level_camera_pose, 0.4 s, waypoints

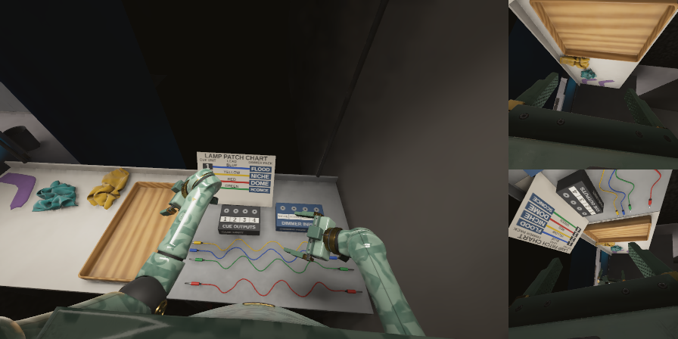R 128 587 265, -66 60 45, -36 27 -89, 110. L -286 568 379, -70 68 22, -30 0 -95, 110. Base. Head 4 47. Camera 945, 0 74 68, 100 0 0
R532647316434560545464527411110 L429642345430568522470500405110 B500500500 E500500

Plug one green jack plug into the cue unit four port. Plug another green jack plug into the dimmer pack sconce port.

R536651320443570544498552414110
